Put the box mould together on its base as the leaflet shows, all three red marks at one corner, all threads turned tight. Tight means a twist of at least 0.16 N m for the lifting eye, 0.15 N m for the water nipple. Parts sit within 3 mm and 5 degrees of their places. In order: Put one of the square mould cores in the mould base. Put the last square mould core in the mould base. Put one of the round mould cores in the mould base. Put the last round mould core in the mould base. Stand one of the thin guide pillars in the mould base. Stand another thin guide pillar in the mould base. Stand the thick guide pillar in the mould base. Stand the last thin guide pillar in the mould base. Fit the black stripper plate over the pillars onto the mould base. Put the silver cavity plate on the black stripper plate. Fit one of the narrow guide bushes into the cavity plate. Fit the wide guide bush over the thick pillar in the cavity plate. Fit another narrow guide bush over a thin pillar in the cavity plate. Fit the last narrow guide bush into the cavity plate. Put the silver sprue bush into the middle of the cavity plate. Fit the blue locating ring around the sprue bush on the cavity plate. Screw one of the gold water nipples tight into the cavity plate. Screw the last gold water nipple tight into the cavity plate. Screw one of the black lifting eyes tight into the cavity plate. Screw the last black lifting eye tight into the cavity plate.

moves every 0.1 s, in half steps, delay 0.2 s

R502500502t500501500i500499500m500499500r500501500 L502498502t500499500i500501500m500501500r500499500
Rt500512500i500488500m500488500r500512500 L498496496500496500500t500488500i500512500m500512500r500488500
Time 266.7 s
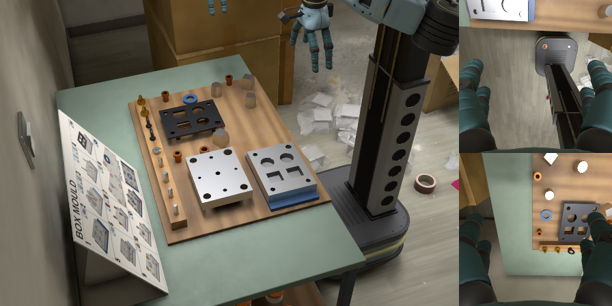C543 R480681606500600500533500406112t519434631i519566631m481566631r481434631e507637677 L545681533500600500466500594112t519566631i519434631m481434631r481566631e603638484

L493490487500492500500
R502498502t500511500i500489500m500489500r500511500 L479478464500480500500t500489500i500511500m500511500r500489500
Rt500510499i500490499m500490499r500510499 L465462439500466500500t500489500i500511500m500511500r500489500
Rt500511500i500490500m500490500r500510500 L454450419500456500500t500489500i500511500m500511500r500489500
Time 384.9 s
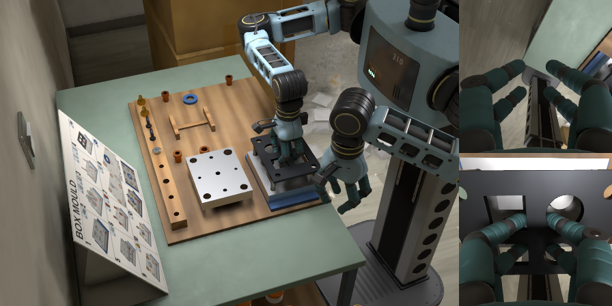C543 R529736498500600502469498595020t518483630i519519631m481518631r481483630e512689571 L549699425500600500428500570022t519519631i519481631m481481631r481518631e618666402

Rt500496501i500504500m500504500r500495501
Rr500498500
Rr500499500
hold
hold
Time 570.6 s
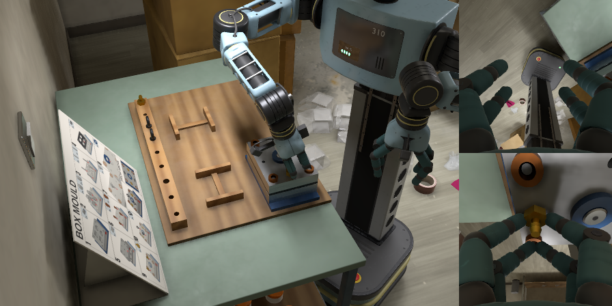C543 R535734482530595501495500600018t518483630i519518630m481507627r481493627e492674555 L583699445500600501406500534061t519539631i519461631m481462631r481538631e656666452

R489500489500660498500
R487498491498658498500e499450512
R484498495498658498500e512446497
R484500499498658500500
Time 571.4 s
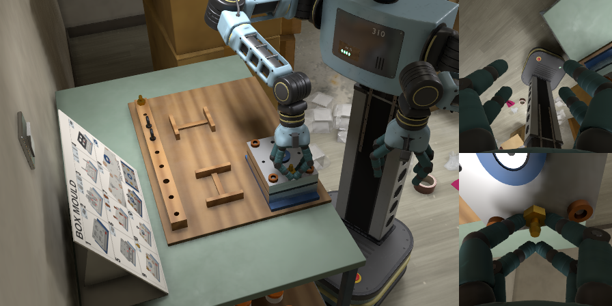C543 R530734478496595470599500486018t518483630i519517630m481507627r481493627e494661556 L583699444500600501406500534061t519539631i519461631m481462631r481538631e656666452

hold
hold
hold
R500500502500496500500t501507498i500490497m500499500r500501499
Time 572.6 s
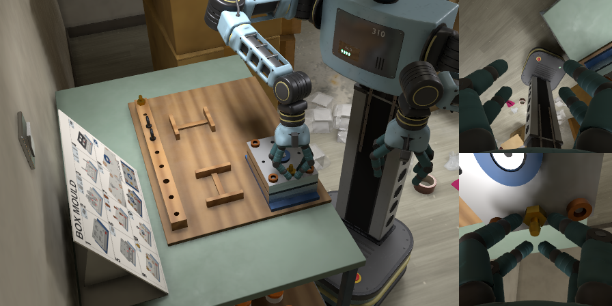C543 R532733478507595471597500523028t518477630i519522630m481512627r481488628e490665559 L583699445500600501406500534061t519539631i519461631m481462631r481538631e656666452

R511500513498352498500t500499501m500509503r500491503
R509500517498352498500m500506502r500494502
R508498519498352498500m500504501
R506498520500352498500i500501501
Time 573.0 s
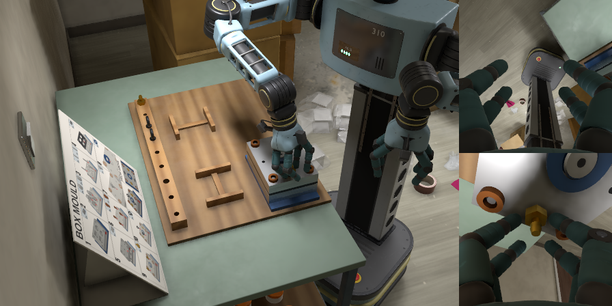C543 R534733480526595485549500587030t518477631i519523630m481521630r481479631e490672558 L583699445500600501406500534061t519539631i519461631m481462631r481538631e656666452

R502498520500352498500r500499500e540510449
R500500520500352500500e546508444
R495500518498354500500t500501500i500499500r500501500e548502446
R491500517498354500500t500505499i500493498m500494499r500507499
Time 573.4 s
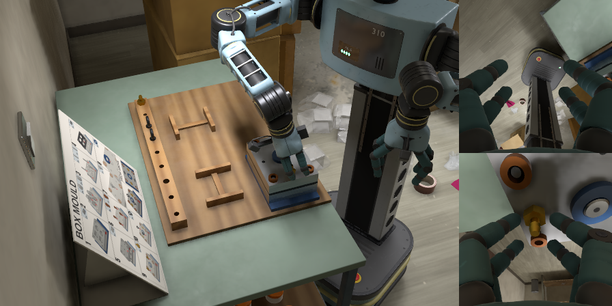C543 R534733483529595510469500595031t518476631i519524631m481523631r481477631e495675551 L583699444500600501406500534061t519539631i519461631m481462631r481538631e656666452

R489500515500360500500t500505500i500495500m500497501r500504500
R491500511500388500500t500505500i500495500m500496501r500504500
R492500507500422500500t500504501i500501501m500497501r500504501
R494500504500458500500t500505500i500502500m500495500
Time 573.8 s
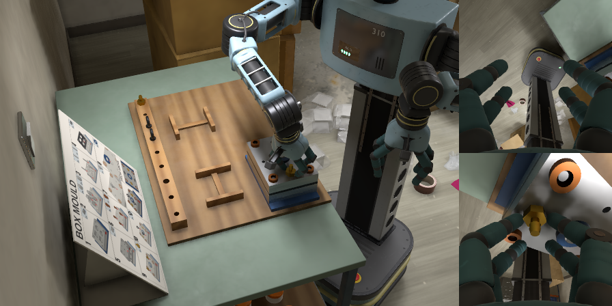C543 R533733486514595527412500547023t518481631i519520631m481519631r481481631e502675544 L583699444500600501406500534061t519539631i519461631m481462631r481538631e656666452

R496500504t500507498i500489497m500490497r500509497
Rt500513494i500477491m500480491r500519491
Rt500517491i500472487m500477487r500523487
R500500504500502500500t500513494i500479491m500487493r500513493
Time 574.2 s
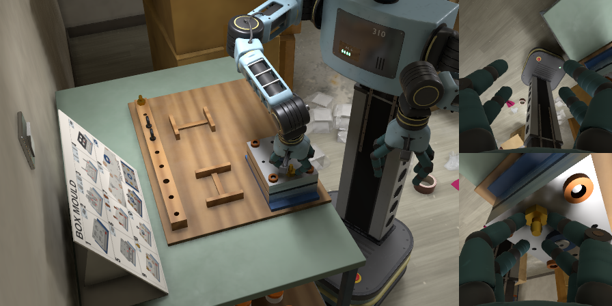C543 R532733486509595529405500530018t518483631i519518631m481510629r481490629e504675543 L583699444500600501406500534061t519539631i519461631m481462631r481538631e656666452

R500500504500508500500t500507497i500490496m500501500r500499500
R504498502500532500500i500491497m500502501r500498501
R506498502500560500500i500490496m500501500r500499500
R508500497500590500500t500508497i500489496m500499500r500501500
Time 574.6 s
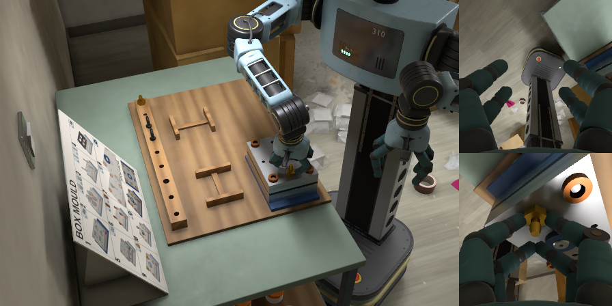C543 R532734486511595529406500535018t518483630i519517630m481507627r481493627e504675543 L583699444500600501406500534061t519539631i519461631m481462631r481538631e656666452

R510500495500612500500i500488496
R510500493500624500500
R507500491500630500500t501510496i500485494m500495498r500505498
R505498490500632498500t501512495i500482493m500493496r500507496
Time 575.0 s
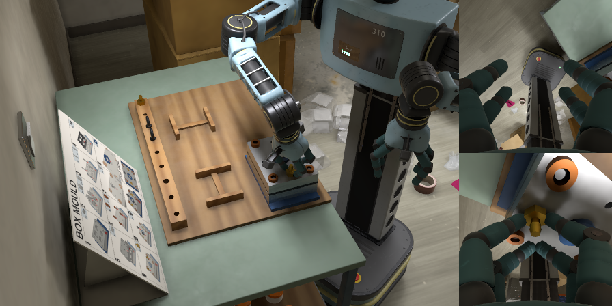C543 R534734484524595519438499579018t518483630i519517630m481507627r481493627e499676547 L583699445500600501406500534061t519539631i519461631m481462631r481538631e656666452

R503498488498634498500t501514494i500480491m500490495r500510495e461488545
R499498488498634498500t500516494i500477490m500488494r500512494e465482545
R497500490500630498500t500518492i500474487m500486492r500514492e471474542
R495500490500616498500i500473486m500485491r500515491
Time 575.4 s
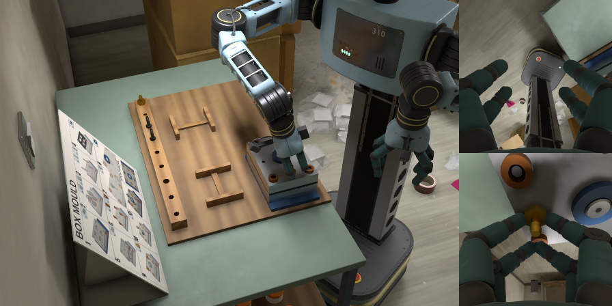C543 R535734482530595498508500600017t519483630i519517630m481506626r481494626e492674555 L583699445500600501406500534061t519539631i519461631m481462631r481538631e656665452

R495500492500598498500t500519492i500473487
R496498496500580500500t500518493
R496498498500568500500
R496498498498556500500
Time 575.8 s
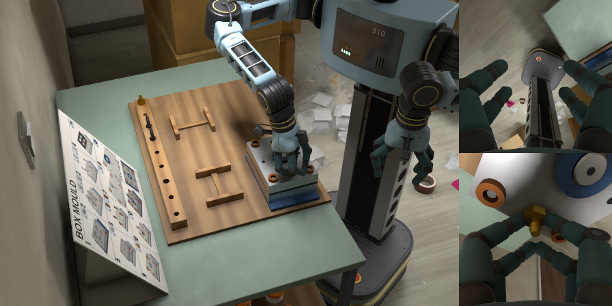C543 R534734480524595481562500578017t518483630i519516630m481505626r481495626e490670559 L583699445500600501406500534061t519539631i519461631m481462631r481538631e656665452

R496498500498544500500
R498500500500528500500
hold
hold
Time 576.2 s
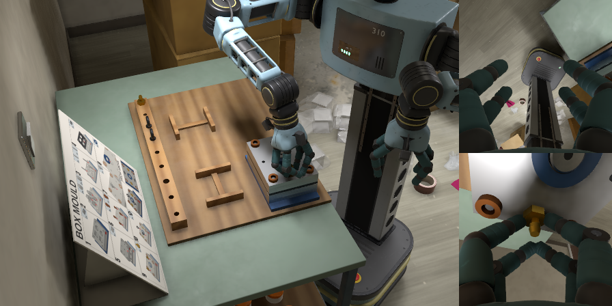C543 R533734479518595475580500560017t517483630i519516630m481505626r481495626e489668560 L583699445500600501406500534061t519539631i519461631m481462631r481538631e656665452

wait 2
R498498502498506498500
R498498502498510498500
Rt502518492i499474487m500486492r500514492
hold
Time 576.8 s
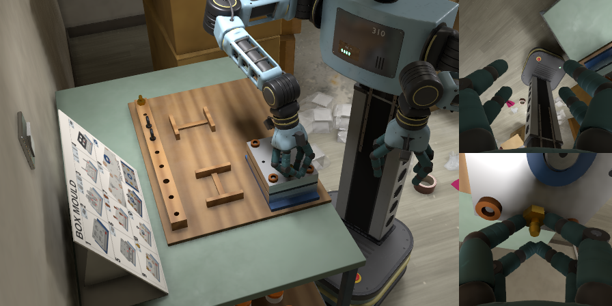C543 R533734479518595475582500557017t517483630i519516630m481505626r481495626e489668560 L583699445500600501406500534061t519539631i519461631m481462631r481538631e656665452

R500500502500504500500
hold
hold
Rt502519492i499474487
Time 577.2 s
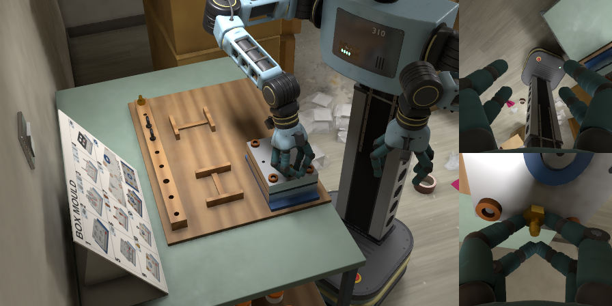C543 R533734479517595474583500555017t517483630i519516630m481505626r481495626e489668560 L583699445500600501406500534061t519539631i519461631m481462631r481538631e656665452

R498500502500504500500i499474487
R498500502500508500500i498474487
R498500502500510500500i498474487
Ri498474487
Ri498474487
Ri498474487
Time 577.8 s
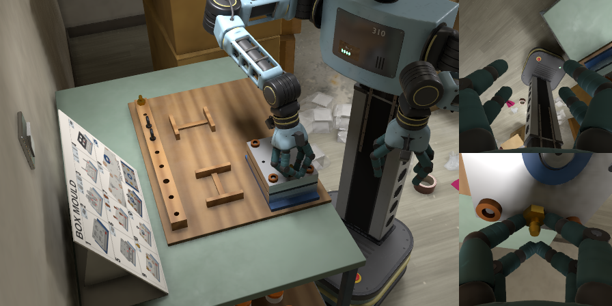C543 R533734479516595474585500553018t517483630i519516630m481505626r481495626e489667560 L583699445500600501406500534061t519539631i519461631m481462631r481538631e656665452

Ri498474487
Ri498474487
R498500502500502500500t501514494i498480491m500489494r500511494
R500500504500496500500t500505498i499493497m500496498r500504498
R500500504500488500500t500499500i500501500m500501500r500499500
R502500504500480500500t500497500i500503500m500503500r500497500
R502498504500474500500t500495500i500504500m500504500r500496500
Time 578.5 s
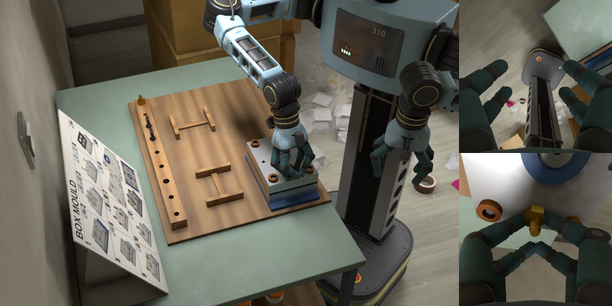C543 R533734479516595474584500554019t517482630i519517630m481506626r481494626e489667560 L583699445500600501406500534061t519539631i519461631m481462631r481538631e656665452

R500488506500480500500
R499476508i500503500
R485462517500494500500t501500500i500501500m500508502r500492502
R470454528t501499500i500502500m500511503r500489503
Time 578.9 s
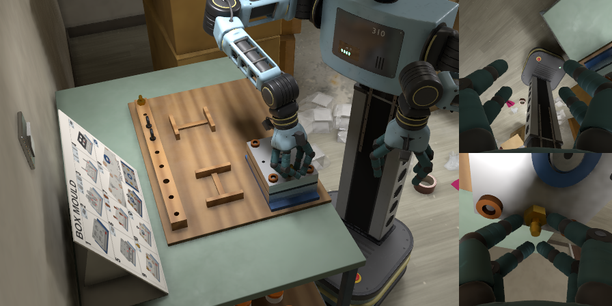C543 R533733479519595476577500563027t517477631i519521630m481510627r481490627e489668560 L583699444500600501406500534061t519539631i519461631m481462631r481538631e656665452

R446458548i500502501m500512504r500488504
R425470566500498500500t501498501m500509503r500491503
R406486584500496500500i500502501m500506502r500494502
R391498597
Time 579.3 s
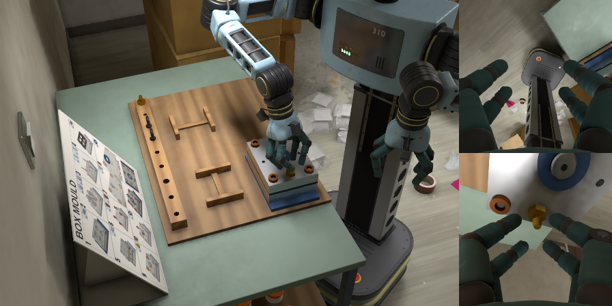C543 R528726484519595476576500565030t518477631i519523630m481520630r481480630e485666569 L583699444500600501406500534061t519539631i519461631m481462631r481538631e656665452

R384506603502496500500e469512621
R382508605502496498500e478516624
R382510605502494500500m500501500e487516619
R382510605e497516611
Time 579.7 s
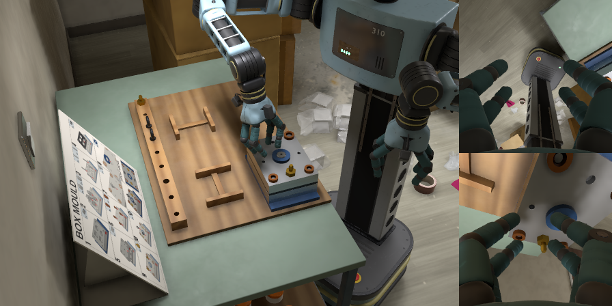C543 R511726498520595476575500566033t519475632i519524631m481524631r481476631e480668588 L583699445500600501406500534061t519539631i519461631m481462631r481538631e656666452

R380510606502496500500
R380510606502496500500
R380510606502496500500
R380510606502494502500
